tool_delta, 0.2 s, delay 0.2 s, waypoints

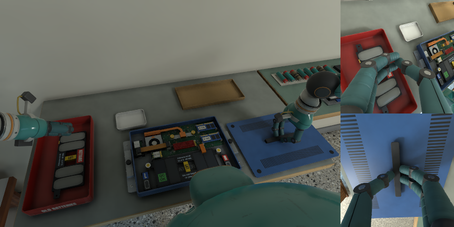R 404 570 396, -1 100 0, -25 0 97, 9, tips 0 -14 145, 12 12 147, -12 12 146. L -283 459 334, 37 77 53, 93 -29 -23, 0, tips 0 4 144, 12 -4 147, -12 -5 146. Base. Camera 592, 1 76 65, 100 -2 0

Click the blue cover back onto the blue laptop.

R500500488500500500491t500515493i500487495m500489495 L500500500500499500500t500499500i500502500m500501499 B499500500
